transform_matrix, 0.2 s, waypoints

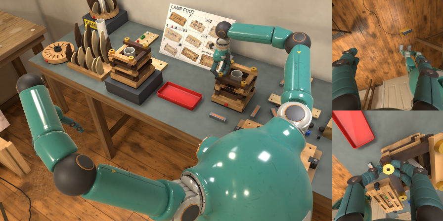R 511 -324 186, -1 -1 -100, 7 -100 0, 18, tips 0 -18 145, 12 16 146, -12 17 147. L 401 458 358, 0 -1 -100, 0 -100 1, 126, tips 0 75 145, 12 -74 147, -12 -74 147. Base. Camera -316 449 1112, 60 -34 -73, -53 -84 -5
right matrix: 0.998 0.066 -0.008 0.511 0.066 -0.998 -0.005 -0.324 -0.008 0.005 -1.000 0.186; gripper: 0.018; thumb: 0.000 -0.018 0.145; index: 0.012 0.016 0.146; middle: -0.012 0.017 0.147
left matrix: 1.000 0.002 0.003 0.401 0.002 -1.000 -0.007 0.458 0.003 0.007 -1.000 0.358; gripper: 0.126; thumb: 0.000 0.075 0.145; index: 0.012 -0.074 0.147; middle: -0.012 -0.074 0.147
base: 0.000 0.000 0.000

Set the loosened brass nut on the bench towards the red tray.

right matrix: 0.841 0.541 -0.002 0.510 0.541 -0.841 0.000 -0.325 -0.002 -0.001 -1.000 0.187; gripper: 0.003; thumb: 0.000 -0.005 0.140; index: 0.012 0.010 0.144; middle: -0.012 0.007 0.143
left matrix: 1.000 0.002 0.004 0.401 0.002 -1.000 -0.007 0.457 0.004 0.007 -1.000 0.358
